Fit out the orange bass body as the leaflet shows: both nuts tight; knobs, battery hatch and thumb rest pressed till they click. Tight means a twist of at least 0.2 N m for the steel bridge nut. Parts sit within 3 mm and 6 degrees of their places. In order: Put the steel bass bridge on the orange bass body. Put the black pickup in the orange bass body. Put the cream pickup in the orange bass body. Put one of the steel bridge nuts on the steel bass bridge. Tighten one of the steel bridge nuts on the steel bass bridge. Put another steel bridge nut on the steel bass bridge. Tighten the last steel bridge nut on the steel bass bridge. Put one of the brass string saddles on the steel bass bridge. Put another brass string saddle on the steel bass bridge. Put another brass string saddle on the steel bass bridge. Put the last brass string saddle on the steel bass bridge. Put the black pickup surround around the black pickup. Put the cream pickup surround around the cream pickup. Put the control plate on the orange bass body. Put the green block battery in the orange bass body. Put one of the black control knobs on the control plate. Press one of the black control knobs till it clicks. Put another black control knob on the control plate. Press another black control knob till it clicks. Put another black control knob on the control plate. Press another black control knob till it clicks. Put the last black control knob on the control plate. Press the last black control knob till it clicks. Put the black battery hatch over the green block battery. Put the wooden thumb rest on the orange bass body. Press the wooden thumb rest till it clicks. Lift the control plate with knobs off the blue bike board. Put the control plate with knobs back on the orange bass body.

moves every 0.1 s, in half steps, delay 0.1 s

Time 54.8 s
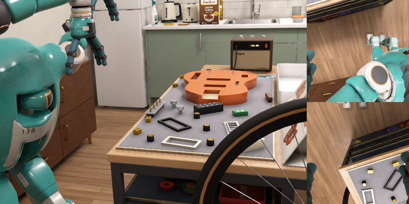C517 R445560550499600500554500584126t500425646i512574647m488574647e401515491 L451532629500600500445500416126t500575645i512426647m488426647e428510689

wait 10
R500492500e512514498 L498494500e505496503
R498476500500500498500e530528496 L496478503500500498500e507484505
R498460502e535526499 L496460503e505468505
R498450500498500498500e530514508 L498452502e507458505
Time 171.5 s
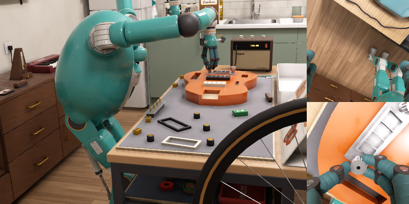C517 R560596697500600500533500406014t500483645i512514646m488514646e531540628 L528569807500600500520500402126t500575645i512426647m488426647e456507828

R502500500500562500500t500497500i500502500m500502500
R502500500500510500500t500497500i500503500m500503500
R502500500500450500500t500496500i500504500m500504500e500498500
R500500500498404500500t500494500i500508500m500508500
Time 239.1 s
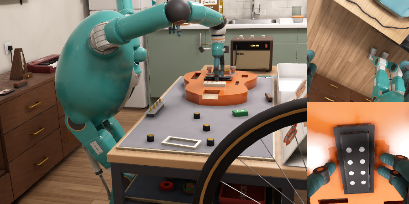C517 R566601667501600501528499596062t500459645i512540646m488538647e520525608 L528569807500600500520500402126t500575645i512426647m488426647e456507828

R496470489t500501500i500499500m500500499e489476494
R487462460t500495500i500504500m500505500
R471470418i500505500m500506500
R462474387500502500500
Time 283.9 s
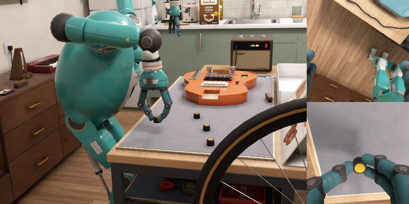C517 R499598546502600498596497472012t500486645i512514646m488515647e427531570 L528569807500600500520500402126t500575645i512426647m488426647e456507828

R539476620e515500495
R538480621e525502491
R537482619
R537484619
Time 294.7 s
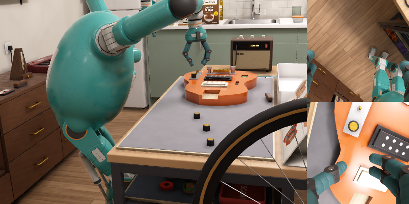C517 R543583653505600501598495517033t500474646i512525647m488525647e517520578 L489569809500600499548499412126t500575645i512426647m488426647e414507808

R495504368500502500500
R495504368498502500500
R493506369498502500500
R493506369498502502500
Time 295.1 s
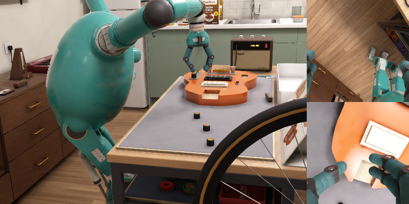C517 R541583625505600501599495516034t500474646i512525647m488525647e494525561 L489569809500600499548499412126t500575645i512426647m488426647e414507808

R493508369498502502500
R495510370498502500500e408520472
R495512370498502500500e420522480
R496512372500502500500
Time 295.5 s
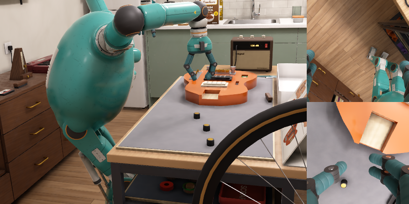C517 R540585597504600501599496514034t500474646i512525647m488525647e473529554 L489569809500600499548499412126t500575645i512426647m488426647e414507808

R493512371498502500500
R493516369498502500500
R495516370498502500500
R495518370e477508499
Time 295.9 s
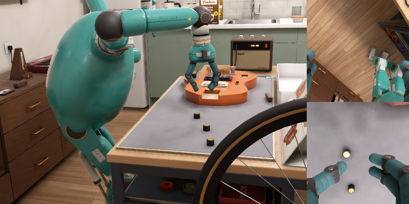C517 R539588569503600501599496512034t500474646i512525647m488525647e462530553 L489569809500600499548499412126t500575645i512426647m488426647e414507808

R495520370498502500500e487510499
R495522370e500504500
R494526373e512500500
R494528375e524500499
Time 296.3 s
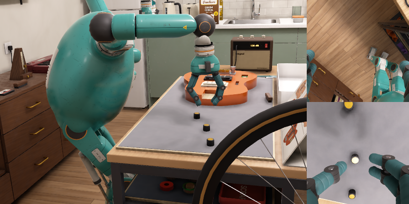C517 R537593541503600501599497511034t500474646i512525647m488525647e462532553 L489569809500600499548500412126t500575645i512426647m488426647e414507808

R498534382500500500500e537500500
R498540392
R500540422
R499536455
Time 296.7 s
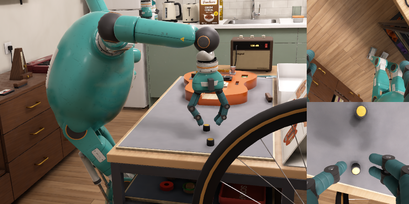C517 R536600516502600501599497511034t500474646i512525647m488525647e471532553 L489569809500600500548500412126t500575645i512426647m488426647e414507808

R500520482498500498500
R501506496
hold
hold
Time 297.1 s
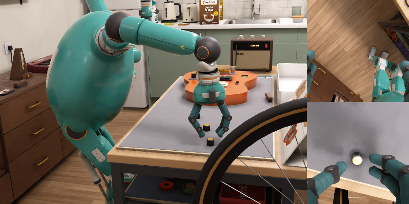C517 R536604512503600500599497511034t500474646i512525647m488525647e473532553 L489569809500600500548500412126t500575645i512426647m488426647e414507808

hold
hold
R500512500t500502500i500499500m500498500
R500522498t500505499i500496499m500496499
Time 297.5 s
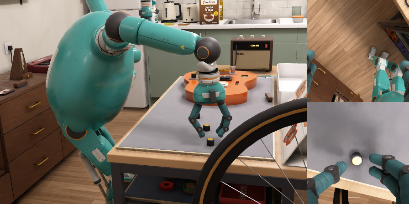C517 R536605512503600500599497511033t500474646i512525647m488525647e473532553 L489569809500600500548500412126t500575645i512426647m488426647e414507808

R500526500t500502500i500499500m500498500
R500524500t500505499i500496499m500496499
R500514500t500501500i500498500m500499500
R500504500t500503499m500498499
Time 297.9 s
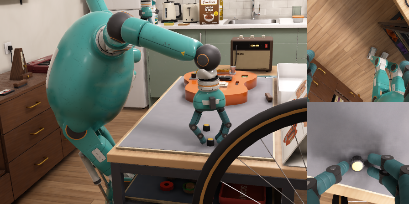C517 R536609512503600500599497511025t500479645i512522646m488521646e474532554 L489569809500600500548500412126t500575645i512426647m488426647e414507808

Rt500499500m500500501
Rt500503500i500497500m500497500
Rt500503501i500496501m500496501
Rm500495500
Rt500504500i500496500m500495500
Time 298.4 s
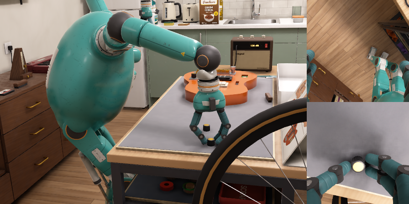C517 R536609512503600500599497511019t500482645i512518647m488518647e474532554 L489569809500600500548500412126t500575645i512426647m488426647e414507808

Rt500505500i500494500m500494500
Rt500505500i500494500m500495500
Rt500501500i500499500m500499500
Rt500505498i500497498m500497498
Rt500509496i500494497m500494497
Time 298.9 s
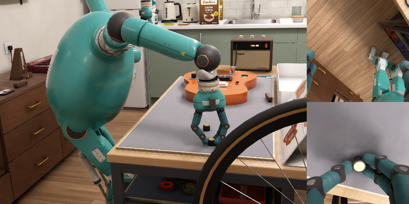C517 R536609512503600500599497511015t500483646i512516647m488515647e474532554 L489569809500600500548500412126t500575645i512426647m488426647e414507808

Rt500511495i500492496m500492496
Ri500493497m500492497
Ri500492497m500492497
hold
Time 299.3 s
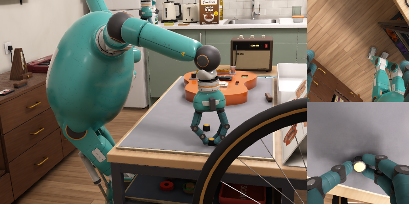C517 R536609512503600500599497511012t500485645i512515646m488514646e474532554 L489569809500600500548500412126t500575645i512426647m488426647e414507808

hold
R501482514
R501464533
R501452563500502500500
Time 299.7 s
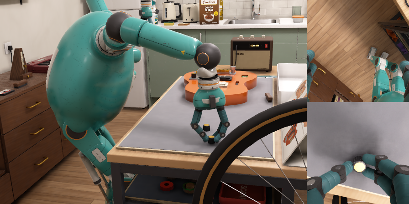C517 R536606516503600500599497511012t500485645i512515646m488514646e471531553 L489569809500600500548500412126t500575645i512426647m488426647e414507808

R499450594500504502500e446502497
R500454616500506500500
R501460624500508500500
R502466626502510502500
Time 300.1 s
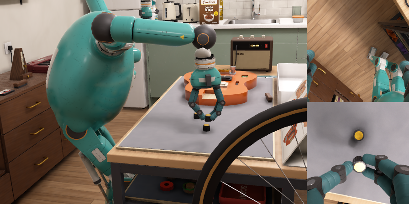C517 R536596539503600499600497507012t500485645i512515646m488514646e461531553 L489569809500600500548500412126t500575645i512426647m488426647e414507808

R502468628502512502500e492500502
R500472629502512502500e502502500
R501476631502512500500e514500499
R503476632502512500500e529494500
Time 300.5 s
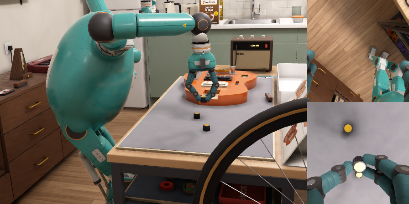C517 R537590566504600499600496498012t500485645i512515646m488514646e461531553 L489569809500600500548500412126t500575645i512426647m488426647e414507808

R503480632502512502500e543494501
R503482630502512502500e556492505
R503482630502512500500
R501484631502514500500
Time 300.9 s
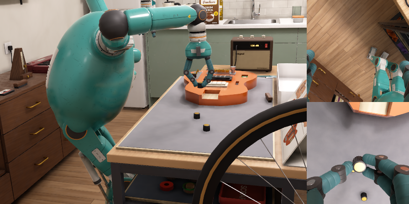C517 R537586594503600499599497490012t500485645i512515646m488514646e472529554 L489569809500600500548500412126t500575645i512426647m488426647e414507808

R503484630502514500500
R503488630502512502500
R505490632502512502500
R505492632502510500500e612476558
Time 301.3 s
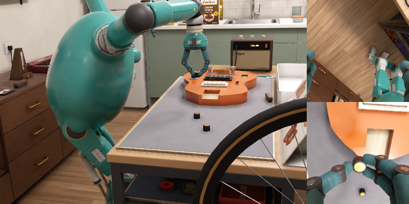C517 R538583622503600499598497481012t500485645i512515646m488514646e494525561 L489569809500600500548500412126t500575645i512426647m488426647e414507808

R505494630500510500500e611472573
R503496630500510500500e605470584
R505500632502508500500
R507506631
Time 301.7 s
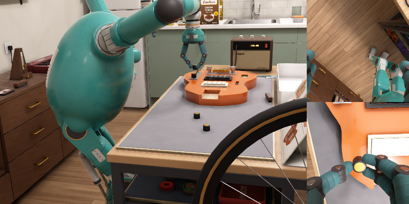C517 R539582651503600498597497474012t500485645i512515646m488514646e517519579 L489569809500600500548500412126t500575645i512426647m488426647e414507808

R507514629502502500500
R510528618
R513542601e555510597
R513548571e538516574
